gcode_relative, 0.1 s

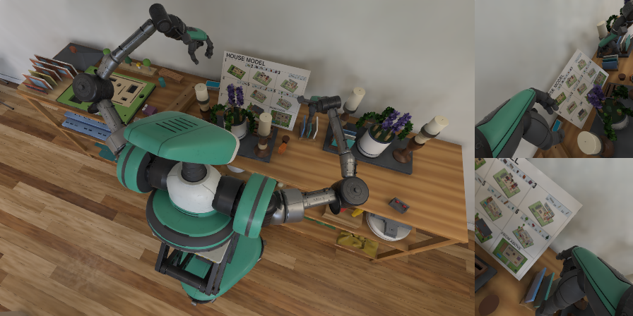R 616 -274 938, -2 10 -99, 98 19 0, 72, tips 15 -12 123, 15 106 124, 6 43 75, -10 40 66, -21 39 60. L 509 176 1201, 4 0 -100, -89 46 -4, 38, tips 15 -21 124, 24 -73 125, 6 -74 125, -10 -40 66, -22 -39 59. Base. Camera -168 -256 1815, 45 20 -87, 37 -93 -2

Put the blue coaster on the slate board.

T1 G91 G1 X0.0 Y0.2 Z-5.9 A0.0 B0.0 C0.0 S71.6
